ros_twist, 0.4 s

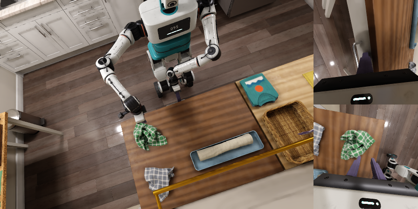R 555 -364 985, 0 0 -100, -100 0 0, 40. L 460 -87 747, 65 0 -76, 76 -1 65, 0. Base. Camera 889 -237 1976, -37 -2 -93, 31 94 -14

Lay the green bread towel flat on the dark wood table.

right_twist: {linear: {x: 0.000, y: 0.000, z: 0.000}, angular: {x: 0.00, y: 0.00, z: 0.00}}
right_gripper: {position: 0.040}
left_twist: {linear: {x: -0.115, y: 0.005, z: 0.049}, angular: {x: -0.01, y: 0.05, z: 0.01}}
left_gripper: {position: 0.015}
cmd_vel: {linear: {x: 0.001, y: 0.000}, angular: {z: 0.000}}
